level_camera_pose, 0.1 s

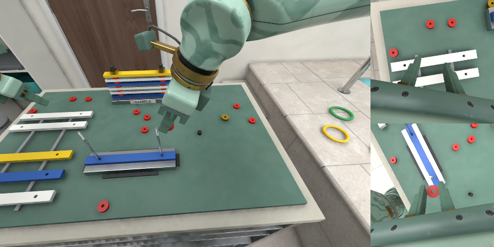R -40 241 235, -38 92 8, 19 -1 98, 24. L -474 316 403, 7 88 47, 95 8 -29, 44. Base. Head -4 46. Camera 424, 0 73 69, 100 0 0
R490560309462592508519499598024 L381579351507588547595508471044 B500500500 E500500

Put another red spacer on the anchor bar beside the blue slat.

R490560309462592508519499598018 L371581356502585552599506486044
